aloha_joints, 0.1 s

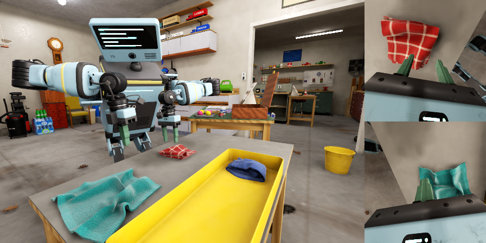R joints 134 41 -102 97 100 -78 -56, 551 -191 123, 1 11 -99, 94 35 5, 0. L joints 124 23 -99 115 82 -83 23, 431 57 59, 6 2 -100, -93 -35 -7, 56. Torso joints 295. Base. Camera 1165 -348 302, -83 54 -18, 55 84 -2
[2.165, 0.408, -1.734, 2.011, 1.436, -1.447, 0.402, 0.51, 2.343, 0.715, -1.785, 1.697, 1.750, -1.361, -0.976, 0.00, 0.295, 0.000, 0.000, 0.000]

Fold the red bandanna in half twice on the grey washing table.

[2.155, 0.408, -1.741, 2.007, 1.424, -1.441, 0.402, 0.51, 2.344, 0.714, -1.786, 1.698, 1.749, -1.360, -0.975, 0.00, 0.295, 0.000, 0.000, 0.000]
